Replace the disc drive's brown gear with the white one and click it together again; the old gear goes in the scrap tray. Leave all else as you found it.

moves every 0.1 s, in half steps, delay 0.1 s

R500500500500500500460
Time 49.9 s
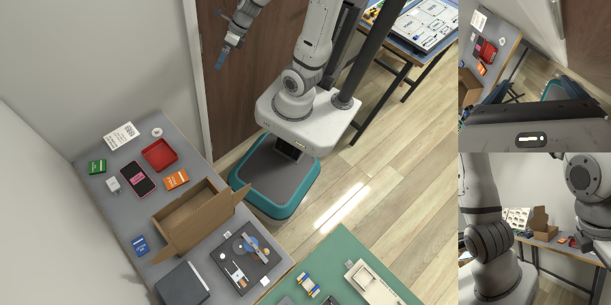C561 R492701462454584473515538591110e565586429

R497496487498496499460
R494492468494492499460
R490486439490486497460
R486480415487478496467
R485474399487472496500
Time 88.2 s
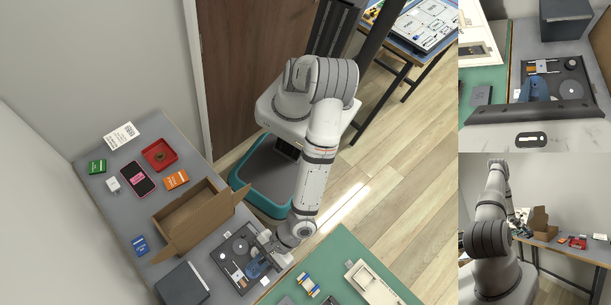C561 R518734277446572457437500578013e556617357

R500468500
R501460503
R502462501
R500474500
hold
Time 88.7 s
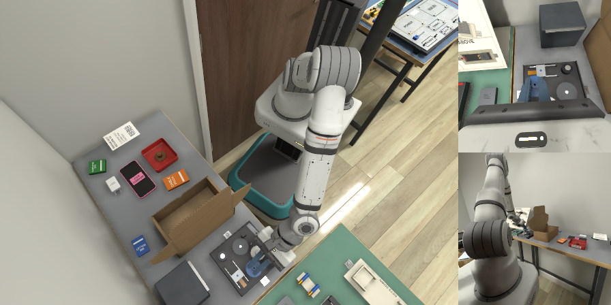C561 R518726277446572456437500578013e557612362

hold
hold
R500494513
R499488529
R497484552
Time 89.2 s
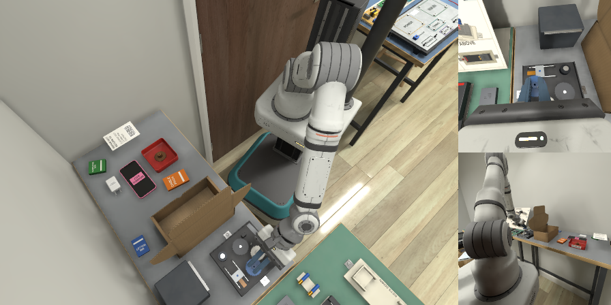C561 R518725279446572456437500578013e557610364

R498484568
R497494574
R498504568
R498516541
R498522517
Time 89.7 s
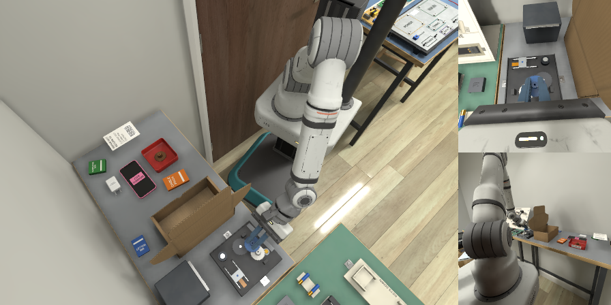C561 R517724295446572456437500578013e557604372

R498518504
R500506500
hold
hold
hold
R500502500
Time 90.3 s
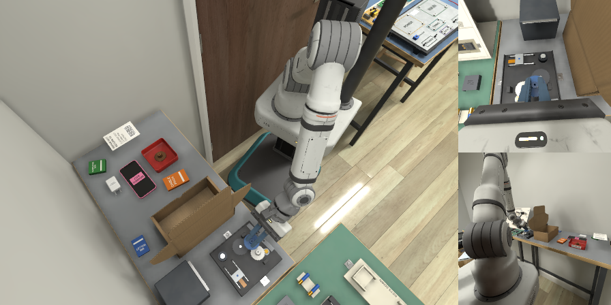C561 R517726296446572457437500578013e556605371

hold
R500506500
R500510500
R500512500
R500512500
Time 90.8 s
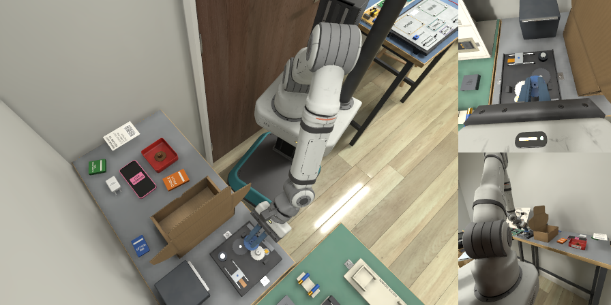C561 R517728296446572457437500578013e556606370

R500512500
R500510500
R500510500
R500510500
R500512500
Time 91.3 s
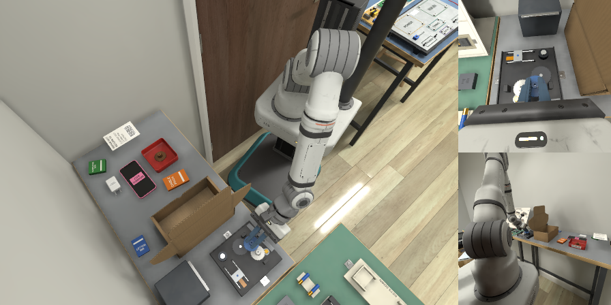C561 R517731296446572457437500578013e556608367

R500512500
R500510500
R500510500
hold
hold
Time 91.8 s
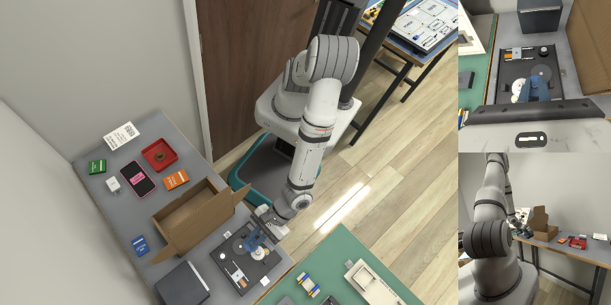C561 R517734296446572457437500578013e556609365

R500500500
hold
hold
hold
hold
hold
R500500500500500500510
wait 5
R500488500
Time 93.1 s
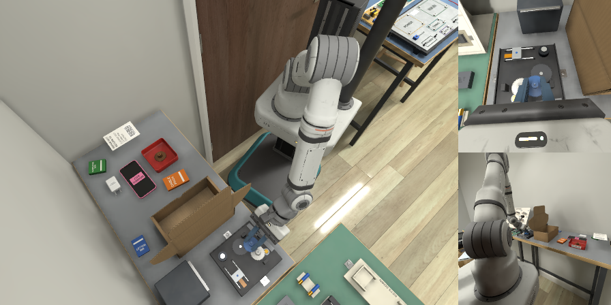C561 R517734296446572457437500578023e556609365

R499466502
R509458509500498500523
R529472523501492498500
R540490531501490498500
R536502527500492500500
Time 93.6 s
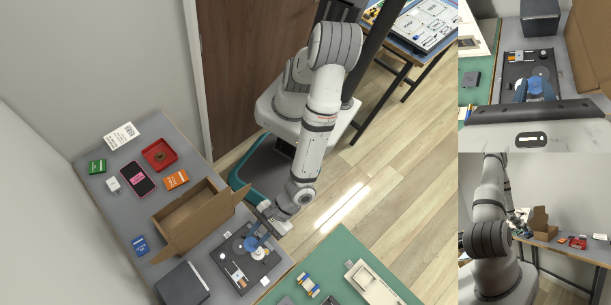C561 R521727299448573455434500575037e558603373

R523508516500494500500
R510506507
hold
hold
hold
